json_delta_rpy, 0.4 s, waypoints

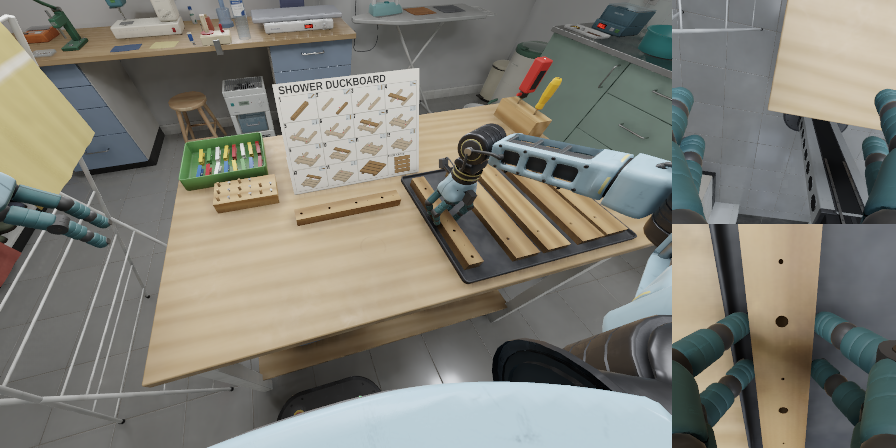R 469 -412 35, 0 0 -100, 1 -100 0, 38, tips 19 -28 131, 19 26 131, -19 26 131, -19 -28 131. L 390 319 274, 0 0 -100, 20 -98 0, 112, tips 19 66 131, 19 -66 131, -19 -66 131, -19 66 131. Base. Head -14 53. Camera 125 -19 553, 59 -15 -80, -25 -97 0

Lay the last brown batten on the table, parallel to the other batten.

{"right": {"position": {"x": 0.0, "y": 0.0, "z": -0.1}, "grip": 0.16, "thumb": {"thumb_x": 0.0, "thumb_y": 33.3, "thumb_z": -15.1}, "index": {"index_x": 0.0, "index_y": -45.3, "index_z": -27.3}, "middle": {"middle_x": 0.0, "middle_y": -44.8, "middle_z": -26.2}, "ring": {"ring_x": 0.0, "ring_y": 46.5, "ring_z": -25.9}}, "left": {"position": {"x": -0.1, "y": 0.1, "z": 0.0}}}
